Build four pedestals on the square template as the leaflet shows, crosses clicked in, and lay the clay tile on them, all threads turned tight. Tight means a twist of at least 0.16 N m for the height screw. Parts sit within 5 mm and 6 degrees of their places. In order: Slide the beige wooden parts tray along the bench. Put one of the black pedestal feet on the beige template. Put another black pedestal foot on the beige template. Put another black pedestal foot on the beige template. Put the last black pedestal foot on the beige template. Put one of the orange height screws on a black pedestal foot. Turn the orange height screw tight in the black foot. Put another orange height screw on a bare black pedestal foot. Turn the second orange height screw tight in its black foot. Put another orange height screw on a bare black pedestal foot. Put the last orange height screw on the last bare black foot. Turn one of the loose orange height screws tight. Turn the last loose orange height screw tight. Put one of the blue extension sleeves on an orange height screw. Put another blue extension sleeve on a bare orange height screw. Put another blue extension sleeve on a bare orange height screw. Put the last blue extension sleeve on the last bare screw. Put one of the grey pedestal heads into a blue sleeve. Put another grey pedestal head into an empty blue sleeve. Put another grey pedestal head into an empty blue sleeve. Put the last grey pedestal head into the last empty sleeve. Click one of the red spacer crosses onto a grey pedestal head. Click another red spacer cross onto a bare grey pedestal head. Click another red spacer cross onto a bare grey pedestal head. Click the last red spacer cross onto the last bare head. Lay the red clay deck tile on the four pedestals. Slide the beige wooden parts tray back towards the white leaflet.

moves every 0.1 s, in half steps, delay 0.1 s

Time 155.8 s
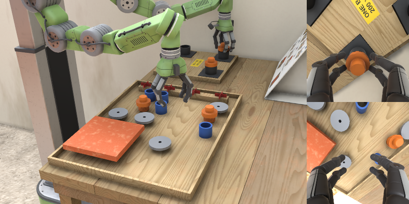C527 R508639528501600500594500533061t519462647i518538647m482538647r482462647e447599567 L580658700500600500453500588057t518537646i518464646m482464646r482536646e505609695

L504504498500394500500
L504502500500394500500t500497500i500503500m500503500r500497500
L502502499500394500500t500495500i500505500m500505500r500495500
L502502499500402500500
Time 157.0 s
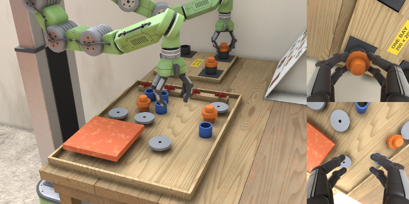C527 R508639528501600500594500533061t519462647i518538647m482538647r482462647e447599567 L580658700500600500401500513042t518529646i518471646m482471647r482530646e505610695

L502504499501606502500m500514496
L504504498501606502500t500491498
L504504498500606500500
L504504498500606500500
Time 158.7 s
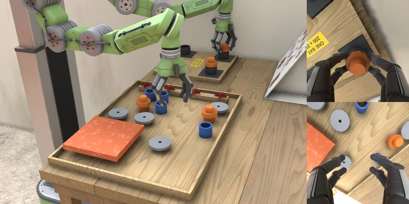C527 R508639528501600500594500533061t519462647i518538647m482538647r482462647e447599567 L580659700500600500586500551044t519530646i518470646m482470646r482531646e505607695

Lt500503500i500498500m500498500r500502500
Lt500506500i500495500m500494500r500506500
Li500494500r500505500
hold
Li500498500
L502502499500492500500
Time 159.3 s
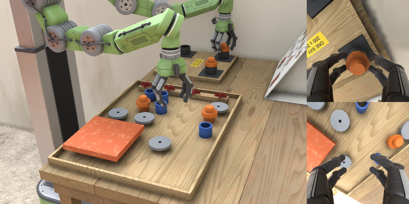C527 R508639528501600500594500533061t519462647i518538647m482538647r482462647e447599567 L580659700500600500586500551056t519536646i518464646m482464646r482536646e505607695

L502502499498458501500
L502504499498420501500
L504502498500398500500
L504502498501394502500
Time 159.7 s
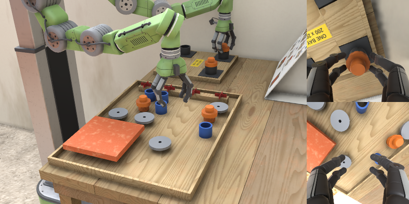C527 R508639528501600500594500533061t519462647i518538647m482538647r482462647e447599567 L580659700500600499568500573057t519536646i518464646m482464646r482536646e505607695

L504502498500394500500
L502504499500394500500
L502504499500394500500
L504502498500394500500
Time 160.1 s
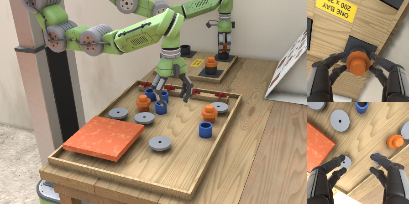C527 R508639528501600500594500533061t519462647i518538647m482538647r482462647e447599567 L580659700500600500499500600057t519536646i518464646m482464646r482536646e505609695

L504502498500394500500
L504502498500394500500
L502502499500394500500
L502504499498394501500t499497500i500502500m500503500r500497500
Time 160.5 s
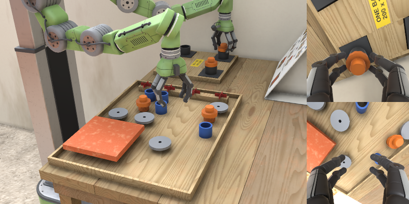C527 R508639528501600500594500533061t519462647i518538647m482538647r482462647e447599567 L580659700500600500430500571057t519536646i518464646m482464646r482536646e505610695

L504502498500394500500t499495500i500505500m500505500r500495500
L504504498500402500500
L502504499500438500500t500495500i500504500m500505500r500495500
L503502501500476500500t500495500i500504500m500505500r500495500
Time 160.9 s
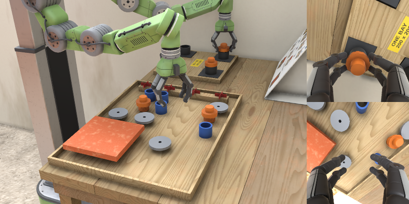C527 R508639528501600500594500533061t519462647i518538647m482538647r482462647e447599567 L580659700500600500400500505049t518532646i518467646m482467646r482533646e505610695

Lt500495500i500504500m500505500r500495500
L504502498t500501500i500504500m500499500r500499500
L504502498500506500500t500498499m500504499r500497499
L504504498500542500500t500493498i500508498m500510498r500491498
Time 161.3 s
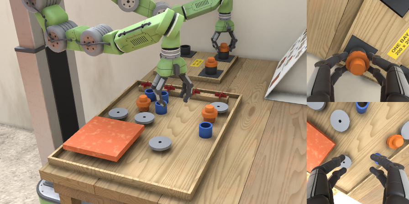C527 R508639528501600500594500533061t519462647i518538647m482538647r482462647e447599567 L580659700500600500400500494044t518530647i518469646m482469647r482530647e505610695

L502504499500582500500t500488497i500513497m500516496r500485496
L502504499500602500500i500514496r500484496
L502504499501606502500m500515496
L504504498501606502500
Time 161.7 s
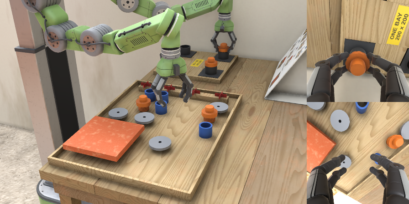C527 R508639528501600500594500533061t519462647i518538647m482538647r482462647e447599567 L580659700500600500409500540042t518529646i518471646m482470646r482529646e505610695

L504504498500606500500i500513497
L504504498500606500500
L504504498500606500500
L504504498500606500500
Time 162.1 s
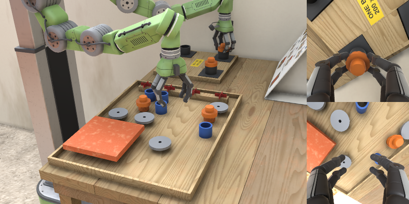C527 R508639528501600500594500533061t519462647i518538647m482538647r482462647e447599567 L580659700500600500462500592041t518529646i518471646m482471646r482529646e505609695

L504504498500606500500
L504504498500606500500
L504504498500606500500
L504504498500606500500
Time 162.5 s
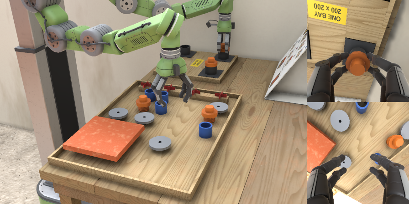C527 R508639528501600500594500533061t519462647i518538647m482538647r482462647e447599567 L580659700500600500536500593041t518529646i518471646m482471646r482529646e505608695

L504504498500600500500
L504504498500566500500
hold
hold
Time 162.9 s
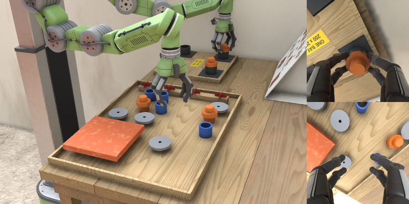C527 R508639528501600500594499533061t519462647i518538647m482538647r482462647e447599567 L580660700500600500585500553041t519528646i518471646m482471646r482529646e505606695

hold
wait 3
L504504498500524500500
L504504498500542500500
L504506498500534500500
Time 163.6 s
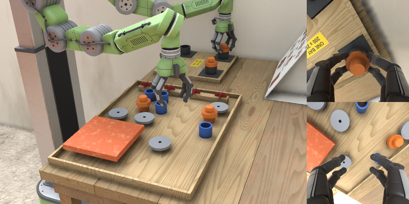C527 R508639528501600500594499533061t519462647i518538647m482538647r482462647e447599567 L580660700500600500588500547041t519528646i518470646m482471646r482529646e505606695

Li501515496m501512497
hold
hold
hold
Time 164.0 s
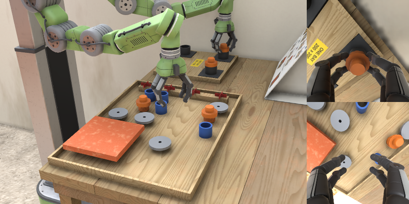C527 R508639528501600500594499533061t519462647i518538647m482538647r482462647e447599567 L580660700500600500594500535041t520528646i518470646m482472646r482528646e505606695

hold
L503504501500506500500
hold
Li501515497m501512498r501486497
Li501515497m501512498r501486497
Lt499493498i501512497m501509498r501489497
Lt499498499i500504499m500503499r500496499
Lt500501500i500499500m500499500r500501500
L504502500i500499500m500499500r500501500
Lt500502500i500498500m500499500r500502500
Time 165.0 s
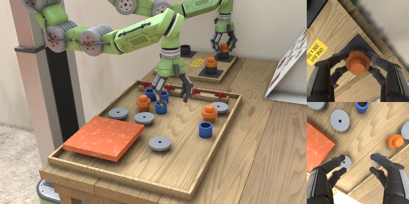C527 R508639528501600500594499533061t519462647i518538647m482538647r482462647e447599567 L580660700500600500594500534044t520529646i518469646m482471646r482529646e505606695

Lt500502500i500498500m500498500r500502500
L502502499t499507500i500495500m500495500r500506500
L502500499t499509500i500492500m500491500r500508500
L502496499i500494500m500491500
